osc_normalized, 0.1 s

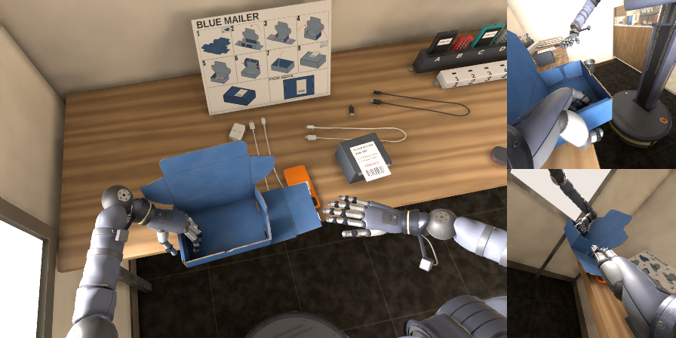R 359 -258 836, 27 39 -88, 50 73 47, 30, tips 56 104 74, 27 143 97, 4 154 102, -17 145 98, -40 123 85. L 478 187 834, -48 0 -88, 20 97 -11, 42, tips 16 -20 124, 21 -78 125, 3 -74 125, -12 -71 122, -28 -74 110. Base. Camera 189 93 1777, 42 -16 -89, -37 -93 -1

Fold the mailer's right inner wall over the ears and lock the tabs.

[0.003, -0.001, 0.000, 0.000, 0.000, 0.000, 0.38, 0.000, 0.000, 0.000, 0.000, 0.000, 0.000, 0.000, 0.000, 0.000, 0.000, 0.000, 0.000, 0.000, 0.000, 0.000, 0.003, 0.000, 0.019, 0.011, -0.084, 0.017, 0.01, -0.002, -0.014, 0.004, 0.000, 0.000, 0.000, 0.000, 0.000, 0.000, 0.000, -0.008, -0.002, 0.000, 0.000, 0.000, 0.000, 0.000, 0.000]
